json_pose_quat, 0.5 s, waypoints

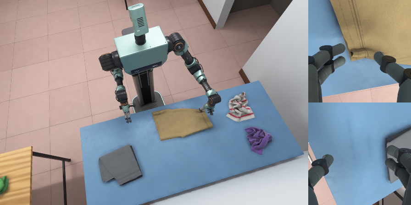R 313 -240 972, 42 -5 -91, 89 -14 42, 85, tips 0 -52 146, 12 51 147, -12 50 147. L 456 403 889, 0 -7 -100, -28 -96 7, 46, tips 0 32 145, 12 -31 146, -12 -31 146. Base. Camera 830 -148 2301, -39 10 -91, 33 94 -4
{"right": {"position": [0.313, -0.240, 0.972], "rotation": [0.159, 0.740, 0.636, 0.148], "gripper": 0.085, "thumb": [0.000, -0.052, 0.146], "index": [0.012, 0.051, 0.147], "middle": [-0.012, 0.050, 0.147]}, "left": {"position": [0.456, 0.403, 0.889], "rotation": [0.037, 0.989, -0.144, 0.003], "gripper": 0.046, "thumb": [0.000, 0.032, 0.145], "index": [0.012, -0.031, 0.146], "middle": [-0.012, -0.031, 0.146]}, "base": [0.000, 0.000, 0.000]}

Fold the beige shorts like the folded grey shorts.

{"right": {"index": [0.012, 0.050, 0.147], "middle": [-0.012, 0.051, 0.146]}, "left": {"position": [0.491, 0.425, 0.857], "rotation": [0.035, 0.999, -0.003, 0.000], "index": [0.012, -0.030, 0.146], "middle": [-0.012, -0.030, 0.146]}}
